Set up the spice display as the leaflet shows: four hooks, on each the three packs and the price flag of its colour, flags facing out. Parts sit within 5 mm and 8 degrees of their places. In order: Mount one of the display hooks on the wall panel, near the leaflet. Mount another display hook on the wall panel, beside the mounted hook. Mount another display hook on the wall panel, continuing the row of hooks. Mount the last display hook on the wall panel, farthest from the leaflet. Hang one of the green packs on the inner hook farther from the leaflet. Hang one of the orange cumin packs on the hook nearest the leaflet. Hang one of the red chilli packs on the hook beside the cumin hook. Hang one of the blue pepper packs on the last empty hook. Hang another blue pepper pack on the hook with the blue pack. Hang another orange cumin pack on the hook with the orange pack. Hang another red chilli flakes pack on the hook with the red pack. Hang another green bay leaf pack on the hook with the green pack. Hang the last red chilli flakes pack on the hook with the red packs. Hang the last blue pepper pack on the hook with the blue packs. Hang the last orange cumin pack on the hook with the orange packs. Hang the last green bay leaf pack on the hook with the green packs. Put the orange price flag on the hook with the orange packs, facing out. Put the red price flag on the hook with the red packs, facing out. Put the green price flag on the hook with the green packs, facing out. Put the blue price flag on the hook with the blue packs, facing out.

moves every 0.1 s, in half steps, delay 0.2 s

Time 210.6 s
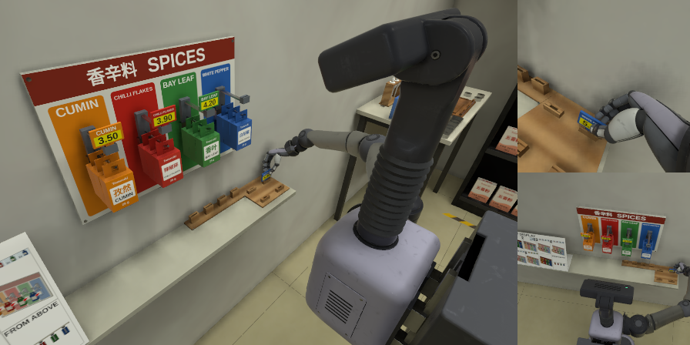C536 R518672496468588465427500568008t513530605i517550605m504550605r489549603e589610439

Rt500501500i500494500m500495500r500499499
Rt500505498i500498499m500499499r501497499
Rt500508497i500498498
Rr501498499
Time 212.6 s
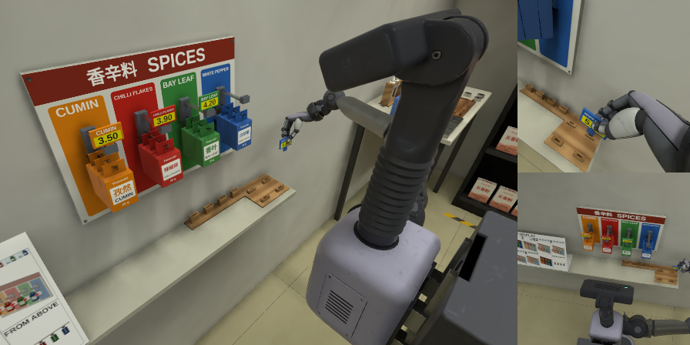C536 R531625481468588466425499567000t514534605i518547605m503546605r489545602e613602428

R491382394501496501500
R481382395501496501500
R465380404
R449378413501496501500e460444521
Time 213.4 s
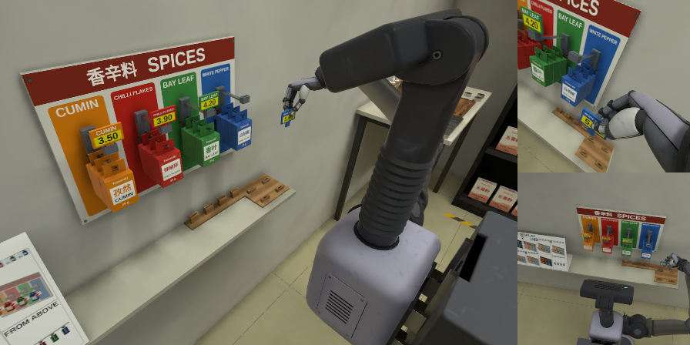C536 R526587451468589466423497564000t514534605i518547605m503546605r489545602e612595428

R392396469501498501500
R396406477501498501500
R407436485
R422468496
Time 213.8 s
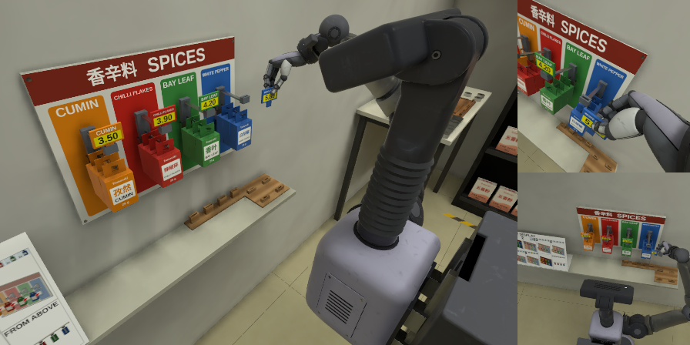C536 R510570445468588466422496563000t513533605i517547605m503546605r489544603e598580431

R449490501
R472498502
hold
hold
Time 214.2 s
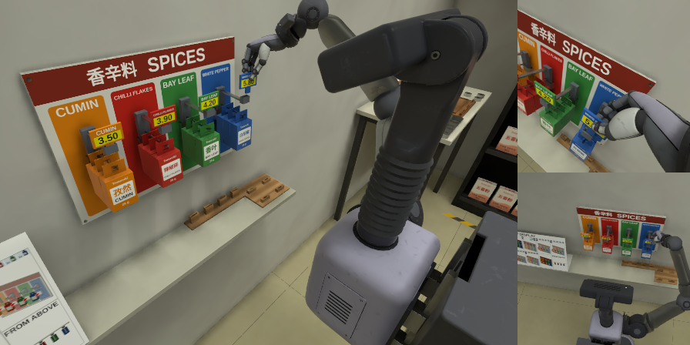C536 R497562444468589466422496562000t513533605i517547605m503546605r490544603e586572430

hold
hold
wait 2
R500500497
hold
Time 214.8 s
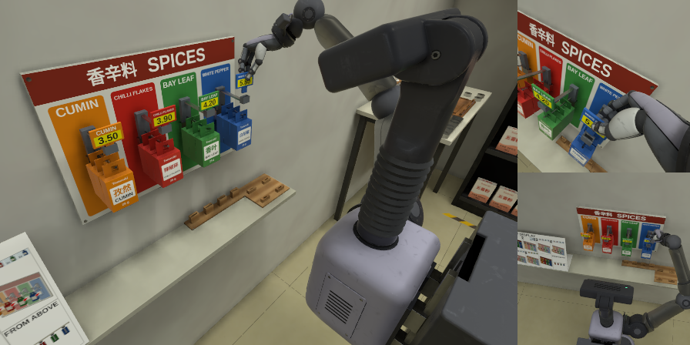C536 R496562444468588466422496562000t513533605i517547605m503546605r490544603e585571430

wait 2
R500502497501494499500
R502504496503488497500e493508507
R502508496
R499510496
R500514497
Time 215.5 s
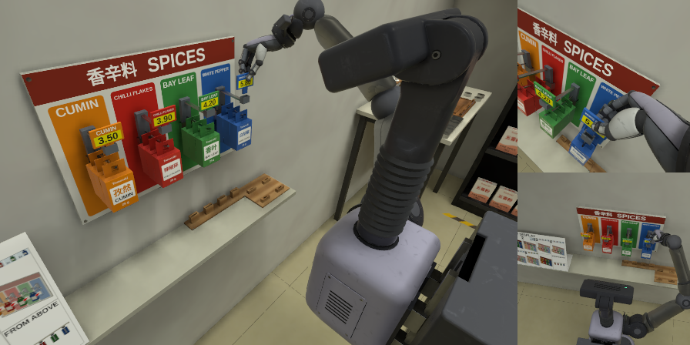C536 R496563444470589466420496560000t513533605i517547605m503546605r490544603e585572430

R499518496501498499500
R499522499500500497500
R497524500499500496500
R497518500
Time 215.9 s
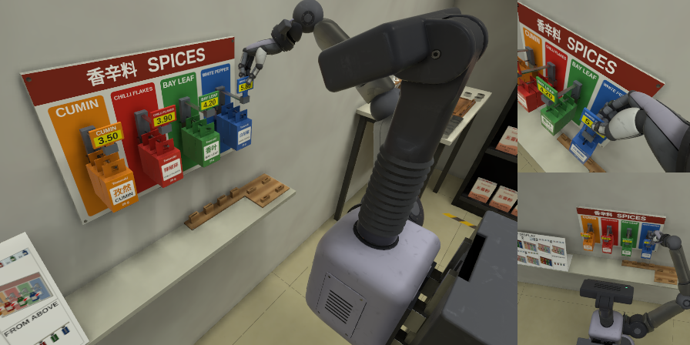C536 R496565444471589466419496558000t513533605i517547605m503546605r490544603e586573431

hold
hold
hold
Rt501506499i500497500m500499500r500499499
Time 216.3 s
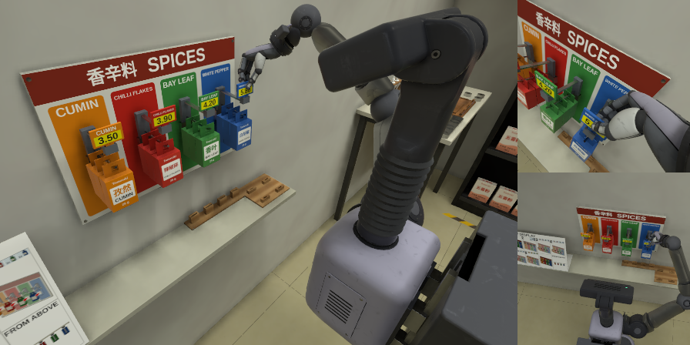C536 R496568444472590465419498558000t513533605i517547605m503546605r490544603e586574432

hold
Rt500503499i500498500
R499498499t499500499i500500499m500500499r500500501
Rt499498500i500501499m500501500r500502501
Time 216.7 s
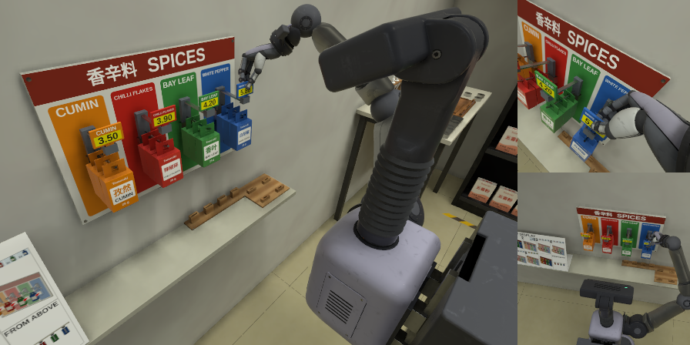C536 R496568444472590465419498558000t514534605i517547606m503546605r490544602e586574432

R499496499t500497500i500503499m500503500r500503500
R503486503t500496500i500504500m500504500r500505500
R510470507t500491500i500508500m500508500r500509500
R522454509t500484500i500516501m500513500r500518500
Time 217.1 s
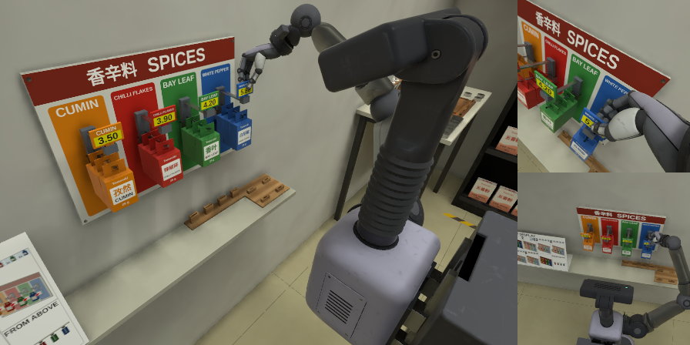C536 R496568444473590465419498558005t513531605i517549605m503548605r490546603e586574432

R539446507t500481499i500518500m500517500r500520499
R561442498t500486499m500515500
R584442487
R600442481
